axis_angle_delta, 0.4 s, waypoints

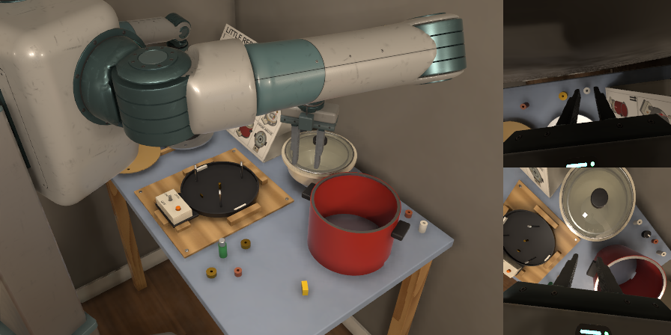R 552 -207 175, 0 0 -100, 30 -95 -1, 44. L 747 414 63, 4 13 -99, 95 -33 0, 33. Base. Camera -306 -674 961, 62 46 -64, 58 -81 -2

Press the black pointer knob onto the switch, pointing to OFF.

right position: 9.0 -11.5 0.1; rotation: -0.01 0.00 -1.00 21.7
left position: 0.0 0.0 0.0
base: 0.0 0.0 0.0
